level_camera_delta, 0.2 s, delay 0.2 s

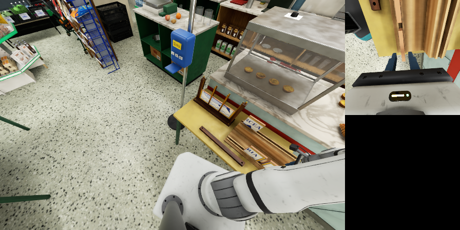R 608 665 88, 1 100 0, 74 -1 67, 32. Base. Camera 812, 0 84 54, 100 0 0

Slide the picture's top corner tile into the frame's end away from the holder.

R501513500
